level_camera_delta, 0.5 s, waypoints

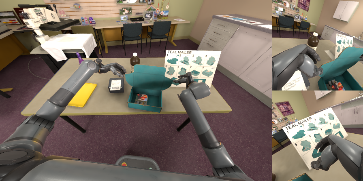R 297 434 486, -48 58 66, 82 2 57, 45, tips 17 16 124, 26 77 125, 6 78 125, -15 78 121. L -92 402 512, 79 58 -20, -24 -1 -97, 24, tips 17 -26 124, 25 -67 125, 6 -67 125, -14 -67 121. Base. Head 6 49. Camera 1309, 0 75 66, 100 0 0

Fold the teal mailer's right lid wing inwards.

R501500500501500500501t500500500i500501501r500500500 L600500482501499500501t500500500i500501500m500500500r500500500 E499500
